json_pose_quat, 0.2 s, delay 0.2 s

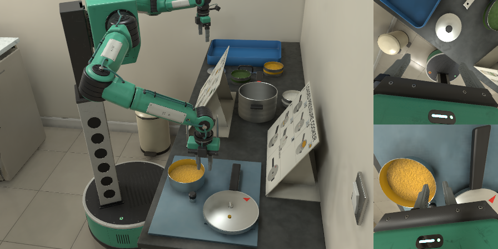R 246 -714 950, 0 0 -100, 89 -46 0, 30. L 562 229 1075, 0 0 -100, 0 -100 0, 110. Base. Camera -87 -1772 1877, 21 81 -55, 96 -28 -5
{"right": {"position": [0.246, -0.714, 0.950], "rotation": [0.001, -0.853, -0.522, -0.001], "gripper": 0.030}, "left": {"position": [0.562, 0.229, 1.075], "rotation": [0.000, -1.000, 0.000, 0.001], "gripper": 0.110}, "base": [0.000, 0.000, 0.000]}

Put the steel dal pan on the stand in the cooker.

{"right": {"position": [0.245, -0.714, 0.913], "rotation": [0.000, -0.853, -0.522, -0.001]}}
